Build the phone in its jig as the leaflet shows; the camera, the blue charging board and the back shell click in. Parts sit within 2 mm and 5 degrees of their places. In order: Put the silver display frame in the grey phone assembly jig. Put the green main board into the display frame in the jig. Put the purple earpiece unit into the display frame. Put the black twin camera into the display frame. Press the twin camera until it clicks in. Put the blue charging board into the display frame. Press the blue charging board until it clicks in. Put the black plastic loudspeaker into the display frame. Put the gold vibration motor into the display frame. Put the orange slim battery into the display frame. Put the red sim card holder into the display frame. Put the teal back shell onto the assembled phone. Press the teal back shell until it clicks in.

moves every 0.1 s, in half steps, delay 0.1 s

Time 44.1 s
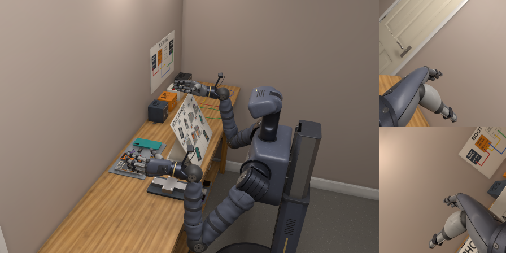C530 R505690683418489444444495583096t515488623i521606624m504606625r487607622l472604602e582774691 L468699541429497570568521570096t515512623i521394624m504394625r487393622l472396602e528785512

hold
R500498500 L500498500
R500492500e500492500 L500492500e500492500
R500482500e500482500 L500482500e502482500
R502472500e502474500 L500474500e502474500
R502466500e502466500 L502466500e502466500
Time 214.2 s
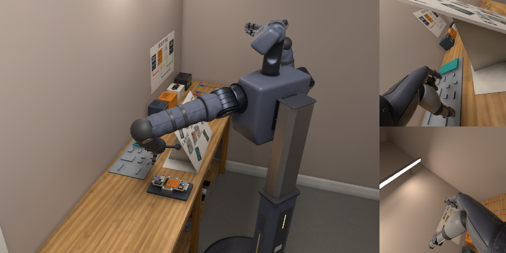C530 R589625738401489509510495599096t515488623i521606624m504606625r487607622l472604602e654709695 L468761633481594528511530405059t515504624i515403626m506456574r490460566l479461560e471670539

L466510580492536502500
L465510595491534504500
L470508606489530507500
L478510606487524507500
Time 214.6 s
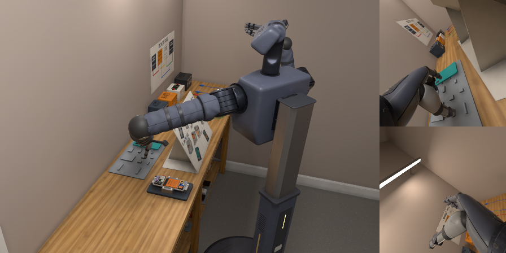C530 R589625738401489509510495599096t515488623i521606624m504606625r487607622l472604602e654709695 L460764651486596526486524404060t515504624i515403626m506456574r490460566l479461560e466674557

L487510606484516510500
L494512602480512513500
L499510591481506515500
L503514571482502512500
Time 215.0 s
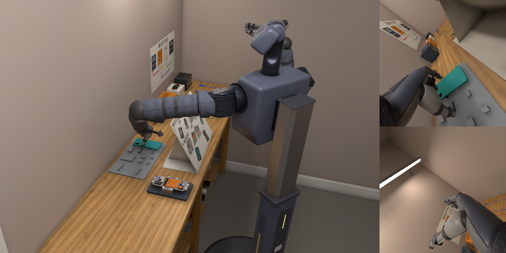C530 R589625738401489509510495599096t515488623i521606624m504606625r487607622l472604602e654709695 L457766673481597516472510404060t515504624i515403626m506456574r490460566l479461560e466668588

L503518545488500509500
L503520520493500506500
L501514504
L502506500
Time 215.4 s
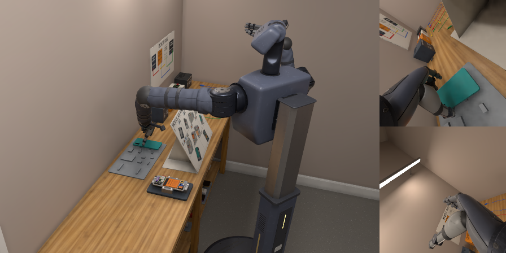C530 R589625738401489509510495599096t515488623i521606624m504606625r487607622l472604602e654709695 L458770681476597508472501404060t515504624i515403626m506456574r490460566l479461560e469666600

hold
hold
hold
hold
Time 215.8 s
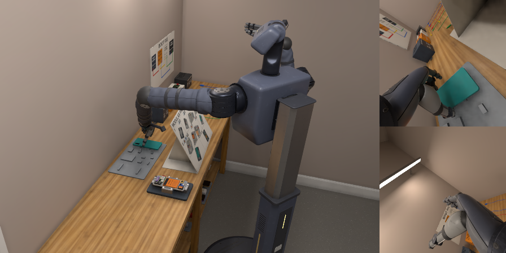C530 R589625738401489509510495599096t515488623i521606624m504606625r487607622l472604602e654709695 L458770681476597508472501404060t515504624i515403626m506456574r490460566l479461560e469667600

hold
hold
hold
L500510500
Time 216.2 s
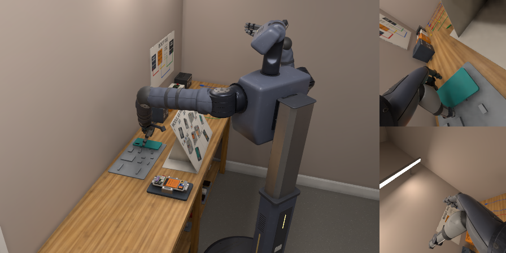C530 R589625738401489509510495599096t515488623i521606624m504606625r487607622l472604602e654709695 L458770681476597508472501404060t515504624i515403626m506456574r490460566l479461560e469667600

L498520499
L498524499499500502500
L496522501
L500518500500500500500
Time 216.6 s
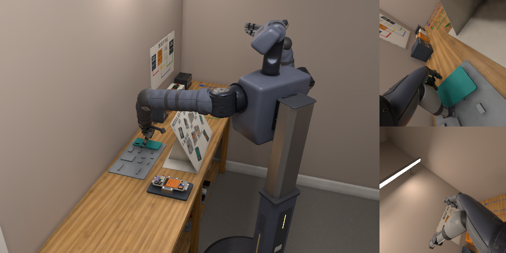C530 R589625738401489509510495599096t515488623i521606624m504606625r487607622l472604602e654709695 L457774681475596508472500404060t515504624i515403626m506456574r490460566l479461560e470671601

L502512500
L500506500
hold
hold
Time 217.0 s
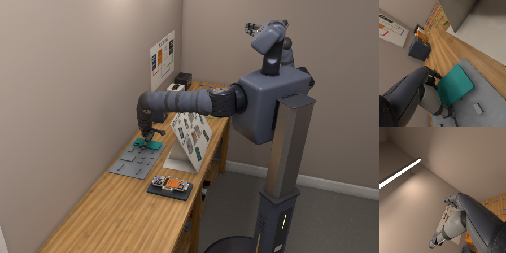C530 R589625738401489509510495599096t515488623i521606624m504606625r487607622l472604602e654709695 L457777681475597508472501404060t515504624i515403626m506456574r490460566l479461560e470673600

Lt500495500i500503500
Li500504500
Lt500495500
Lt500495500i500504500
Lt500495500i500504500
Lt500495500
